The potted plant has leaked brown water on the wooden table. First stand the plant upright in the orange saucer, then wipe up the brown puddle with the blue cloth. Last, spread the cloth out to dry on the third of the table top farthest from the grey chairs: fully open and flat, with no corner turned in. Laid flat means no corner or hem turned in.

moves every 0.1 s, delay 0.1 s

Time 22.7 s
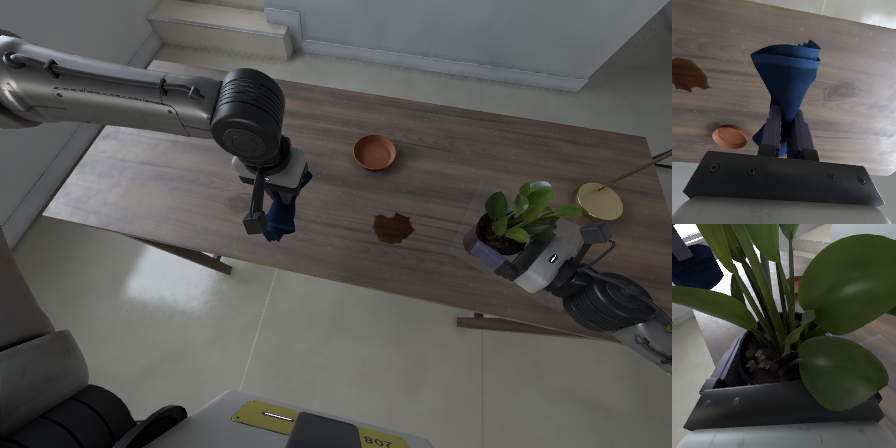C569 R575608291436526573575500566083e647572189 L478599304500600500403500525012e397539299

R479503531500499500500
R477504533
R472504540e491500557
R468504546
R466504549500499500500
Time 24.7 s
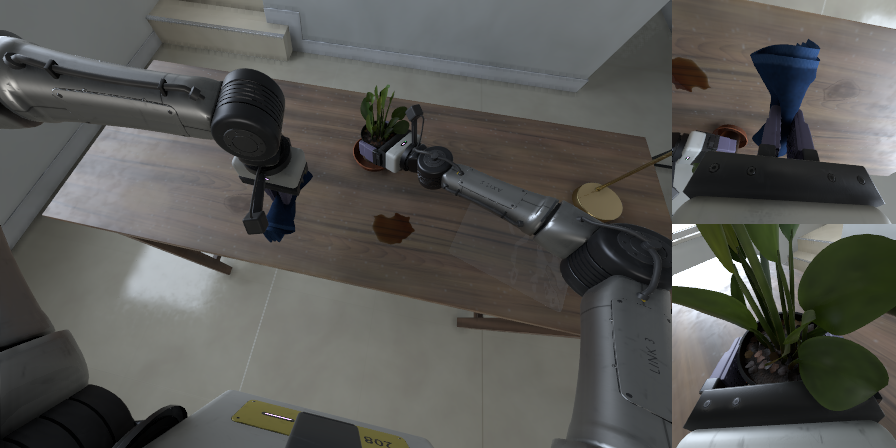C569 R527625360434526570573500569083e608589268 L478599304500600500403500525012e397540299

hold
hold
hold
hold
hold
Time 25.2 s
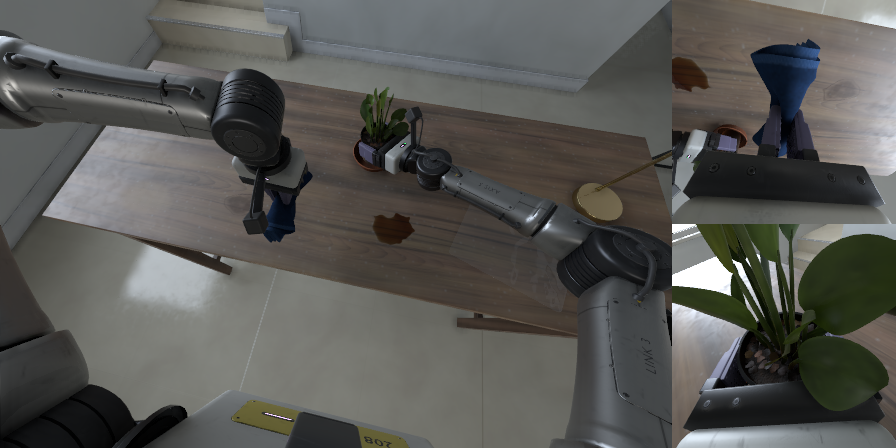C568 R527626360434526570573500568083e608590268 L478599304500600500403500525012e397540299

hold
hold
hold
hold
hold
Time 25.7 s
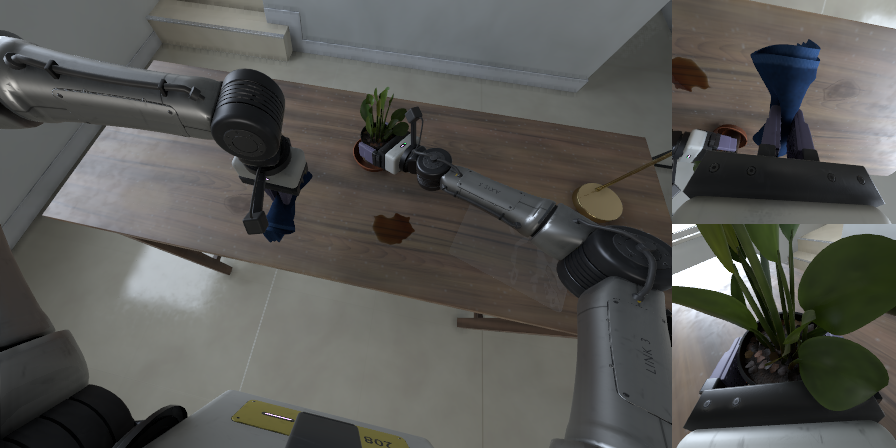C568 R527626360434526570573500568083e608590268 L478599304500600500403500525012e397540299

hold
hold
hold
hold
hold
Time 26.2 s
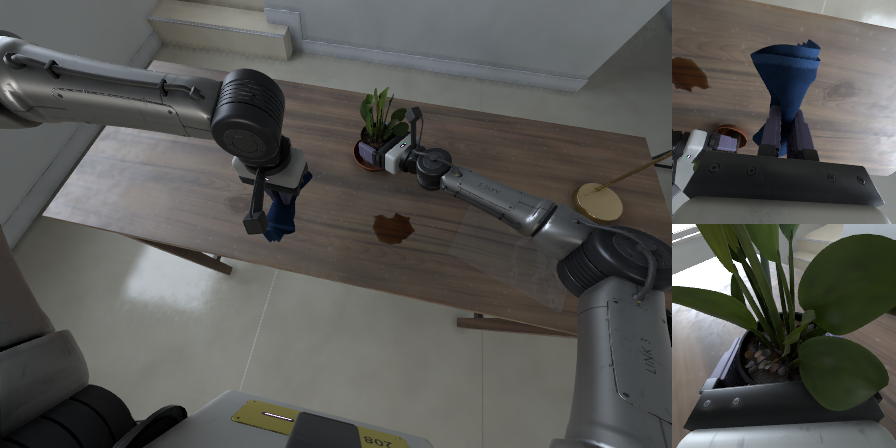C568 R527626360434526570573500568083e608590268 L478599304500600500403500525012e397540299

hold
hold
hold
hold
hold
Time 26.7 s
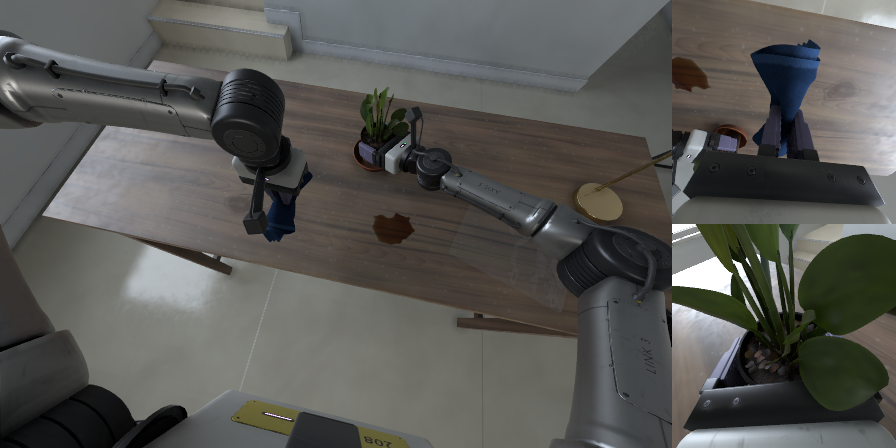C568 R527626360434526570573500568083e608590268 L478599304500600500403500525012e397540299

hold
hold
hold
hold
hold
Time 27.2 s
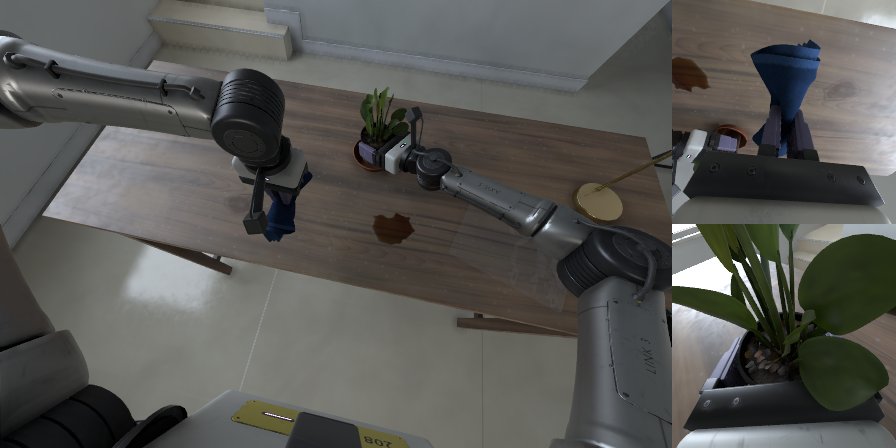C568 R527626360434526570573500568083e608590268 L478599304500600500403500525012e397540299

hold
hold
hold
hold
hold
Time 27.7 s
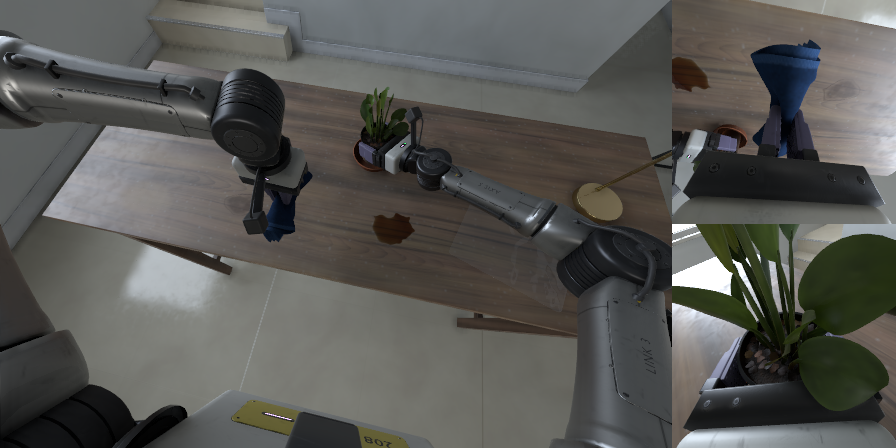C568 R527626360434526570573500568083e608590268 L478599304500600500403500525012e397540299

hold
hold
hold
hold
hold
